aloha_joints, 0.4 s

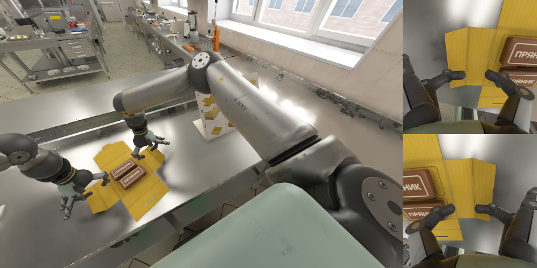R joints 104 1 -123 73 -60 24 -126, 586 8 42, -3 4 -100, 34 -94 -5, 34, tips 0 -36 131, 23 102 130, 0 16 127, -23 101 130. L joints 109 45 -124 110 -64 6 -97, 502 246 42, 2 -4 -100, 35 -94 5, 34, tips 0 36 132, 23 -103 129, 0 -15 126, -23 -102 129. Torso joints 728. Base. Camera 127 -36 603, 59 -32 -74, -48 -88 0
[1.900, 0.783, -2.158, 1.917, -1.119, 0.103, -1.697, 0.27, 0.000, 0.036, 0.132, 0.023, -0.103, 0.129, 0.000, -0.015, 0.126, -0.023, -0.102, 0.129, 1.809, 0.012, -2.145, 1.269, -1.048, 0.427, -2.193, 0.27, 0.000, -0.036, 0.131, 0.023, 0.102, 0.130, 0.000, 0.016, 0.127, -0.023, 0.101, 0.130, 0.728, 0.000, 0.000, 0.000]

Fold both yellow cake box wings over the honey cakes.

[1.887, 0.778, -2.190, 1.810, -1.138, 0.123, -1.799, 0.41, 0.000, 0.035, 0.132, 0.023, -0.103, 0.128, 0.000, -0.034, 0.133, -0.023, -0.103, 0.129, 1.823, 0.108, -2.149, 1.432, -1.047, 0.336, -2.155, 0.41, 0.000, -0.036, 0.131, 0.023, 0.104, 0.128, 0.000, 0.033, 0.133, -0.023, 0.104, 0.129, 0.728, 0.000, 0.000, 0.000]
